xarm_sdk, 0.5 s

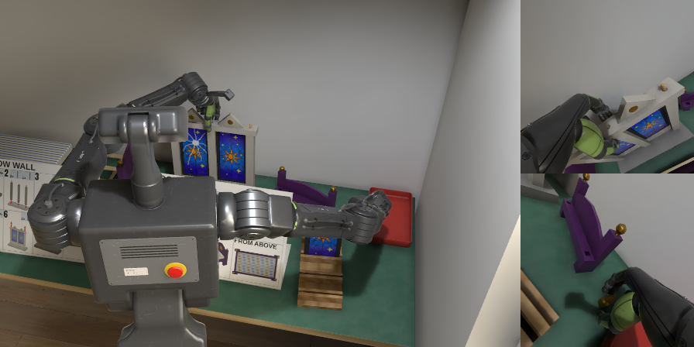R 467 -597 17, 6 1 -100, 99 13 6, 34, tips 15 22 124, 24 72 126, 6 72 125, -10 40 63, -22 40 57. L 629 -129 326, 0 -1 -100, -96 27 0, 41, tips 15 -19 125, 24 -76 126, 6 -75 125, -10 -40 66, -21 -39 59. Base. Camera -905 -167 1385, 77 -6 -64, -7 -100 1
right.set_servo_cartesian([466.5, -596.7, 17.5, 176.3, -0.2, 97.5])
right.set_gripper_position(305)
right.move_thumb(14.7, 22.4, 123.7)
right.move_index(23.6, 71.7, 125.6)
right.move_middle(6.0, 72.1, 125.3)
right.move_ring(-9.8, 40.3, 63.0)
right.move_little(-21.8, 39.8, 56.7)
left.set_servo_cartesian([629.4, -128.8, 325.5, -179.9, -0.3, -105.9])
left.set_gripper_position(366)
left.move_thumb(15.0, -19.3, 124.9)
left.move_index(24.1, -75.8, 125.5)
left.move_middle(6.2, -75.5, 125.1)
left.move_ring(-9.8, -40.4, 66.0)
left.move_little(-21.1, -39.5, 59.1)
base.move(0.0, 0.0, 0.0)

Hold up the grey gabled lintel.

right.set_servo_cartesian([466.7, -596.8, 17.3, 176.3, -0.2, 97.5])
right.set_gripper_position(309)
right.move_thumb(14.8, 21.8, 124.8)
right.move_index(23.5, 71.4, 125.7)
right.move_middle(6.0, 71.6, 125.3)
right.move_ring(-9.8, 41.0, 65.3)
right.move_little(-21.7, 39.6, 58.3)
left.set_servo_cartesian([629.5, -128.8, 325.6, -179.9, -0.3, -105.9])
left.set_gripper_position(108)
left.move_thumb(17.4, -50.4, 116.3)
left.move_index(22.3, -57.9, 122.9)
left.move_middle(5.8, -58.8, 121.6)
left.move_ring(-9.8, -40.4, 63.5)
left.move_little(-21.1, -39.5, 57.1)
